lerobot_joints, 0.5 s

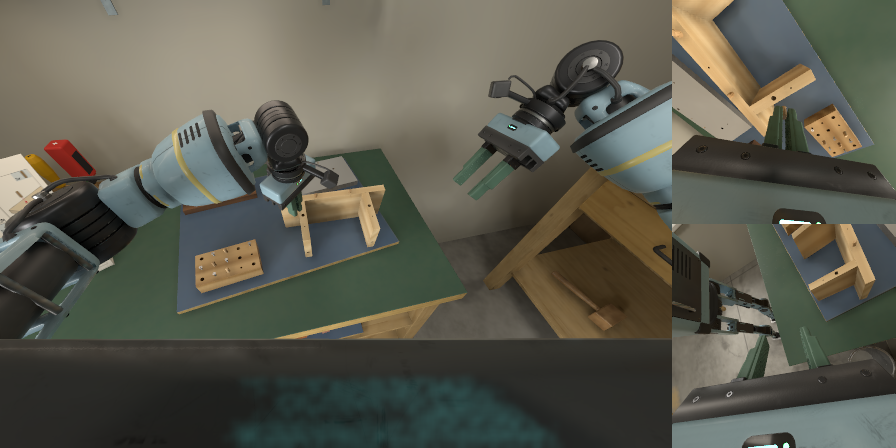R joints 76 48 -49 87 -69 103 -50, 450 -247 274, -24 56 -79, 97 11 -22, 45. L joints 81 22 -71 93 66 -101 -58, 492 92 168, 14 3 -99, -83 55 -10, 6. Torso joints 512. Base. Head 0 50. Camera 96 -1 583, 64 0 -77, 0 -100 0
{"right_j1.pos": 76.2, "right_j2.pos": 48.0, "right_j3.pos": -48.8, "right_j4.pos": 87.5, "right_j5.pos": -68.9, "right_j6.pos": 103.3, "right_j7.pos": -49.7, "right_grip.pos": 41, "left_j1.pos": 81.1, "left_j2.pos": 22.3, "left_j3.pos": -71.5, "left_j4.pos": 93.3, "left_j5.pos": 65.6, "left_j6.pos": -100.5, "left_j7.pos": -58.3, "left_grip.pos": 6, "t1.pos": 512.3, "forward.pos": 0.0, "left.pos": 0.0, "turn_left.pos": 0.0, "pan.pos": -0.1, "tilt.pos": 50.0}

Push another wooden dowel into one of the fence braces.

{"right_j1.pos": 76.2, "right_j2.pos": 48.0, "right_j3.pos": -48.8, "right_j4.pos": 87.5, "right_j5.pos": -68.9, "right_j6.pos": 103.2, "right_j7.pos": -49.7, "right_grip.pos": 41, "left_j1.pos": 80.9, "left_j2.pos": 19.4, "left_j3.pos": -72.7, "left_j4.pos": 90.1, "left_j5.pos": 63.3, "left_j6.pos": -98.6, "left_j7.pos": -59.3, "left_grip.pos": 0, "t1.pos": 512.3, "forward.pos": 0.0, "left.pos": 0.1, "turn_left.pos": 0.0, "pan.pos": 0.0, "tilt.pos": 50.0}
